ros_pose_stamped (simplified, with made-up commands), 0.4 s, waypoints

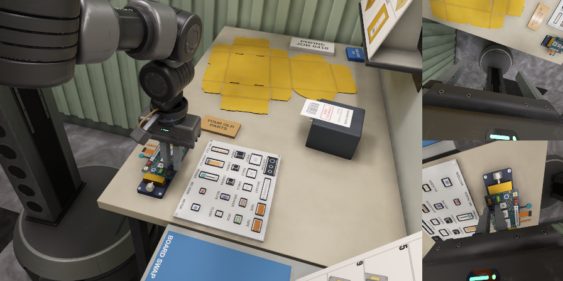R 468 -238 40, 0 0 -100, -100 8 0, 12. L 362 136 308, 0 0 -100, 0 -100 0, 110. Base. Camera 637 -710 530, -14 75 -65, 98 21 4
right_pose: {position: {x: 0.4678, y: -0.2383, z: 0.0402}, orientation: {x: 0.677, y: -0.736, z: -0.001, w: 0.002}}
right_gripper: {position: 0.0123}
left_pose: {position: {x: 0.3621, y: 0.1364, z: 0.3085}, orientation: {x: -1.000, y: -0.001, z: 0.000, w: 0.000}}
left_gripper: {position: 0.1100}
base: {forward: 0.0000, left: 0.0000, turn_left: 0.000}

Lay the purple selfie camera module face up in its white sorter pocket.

right_pose: {position: {x: 0.4681, y: -0.2384, z: 0.0441}, orientation: {x: 0.677, y: -0.736, z: -0.001, w: 0.001}}
right_gripper: {position: 0.0079}
left_pose: {position: {x: 0.3622, y: 0.1364, z: 0.3084}, orientation: {x: -1.000, y: -0.001, z: 0.000, w: 0.000}}
base: {forward: 0.0000, left: 0.0000, turn_left: 0.001}
